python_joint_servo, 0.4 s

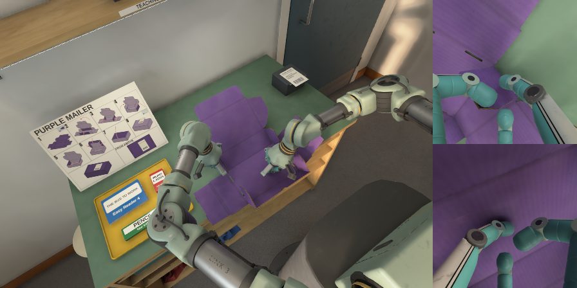R joints 71 28 -97 104 83 -69 59, 474 -23 832, 15 32 -94, 72 62 32, 12, tips 0 5 144, 16 10 109, -16 9 108. L joints 74 27 -81 73 112 -96 -42, 587 145 885, 0 -16 -99, 43 89 -14, 9, tips 0 0 147, 16 -9 108, -17 -9 108. Torso joints 408. Base. Camera 158 291 1670, 54 -21 -82, -53 -84 -13
right.servo_j([1.240, 0.482, -1.699, 1.813, 1.440, -1.207, 1.021])
right.gripper.move(0.012)
right.move_thumb(0.000, 0.005, 0.144)
right.move_index(0.016, 0.010, 0.109)
right.move_middle(-0.016, 0.009, 0.108)
left.servo_j([1.291, 0.476, -1.422, 1.273, 1.948, -1.678, -0.732])
left.gripper.move(0.009)
left.move_thumb(0.000, 0.000, 0.147)
left.move_index(0.016, -0.009, 0.108)
left.move_middle(-0.017, -0.009, 0.108)
torso.move(0.408)
base.move(0.000, 0.000, 0.000)

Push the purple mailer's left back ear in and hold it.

right.servo_j([1.233, 0.479, -1.700, 1.800, 1.440, -1.202, 1.011])
right.gripper.move(0.014)
right.move_thumb(0.000, -0.008, 0.151)
left.servo_j([1.281, 0.531, -1.437, 1.395, 1.945, -1.674, -0.665])
left.move_index(0.017, -0.009, 0.109)
left.move_middle(-0.017, -0.009, 0.109)
